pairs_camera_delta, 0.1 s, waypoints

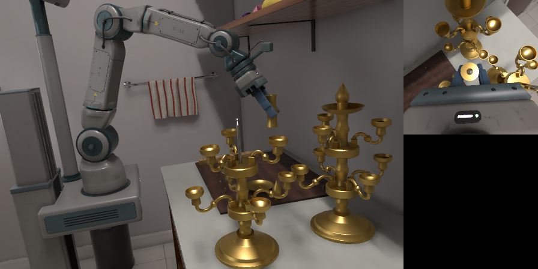R 190 -62 853, 58 81 -1, -37 26 -89, 30. Base. Camera 479, -10 -97 -23

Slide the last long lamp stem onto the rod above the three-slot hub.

position x=-34 y=-27 z=-48 rotation rx=-0.2 ry=+0.4 rz=+0.3 grip=-30 | base forward=+0 left=+0 turn_left=+0.0
